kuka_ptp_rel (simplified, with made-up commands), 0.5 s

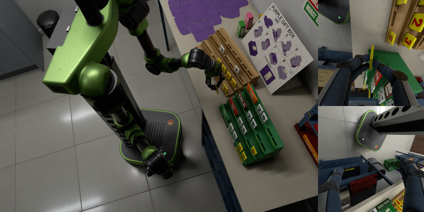R joints 42 -12 135 4 -110 -162, 279 -346 925, -17 46 -87, -52 71 48, 126, tips 0 -75 146, 12 74 147, -12 74 147. L joints -21 3 132 -23 -94 -132, 491 82 1009, 19 -25 -95, 86 51 4, 1, tips 0 9 145, 12 -8 147, -12 -8 147. Torso joints 634. Base. Camera 497 -622 2210, -22 41 -89, 97 19 -15

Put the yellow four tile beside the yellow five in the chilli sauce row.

L: PTP_REL {A1 -9.55, A2 13.53, A3 -15.58, A4 -3.42, A5 -0.89, A6 6.97}
L: GRIP(0.4)
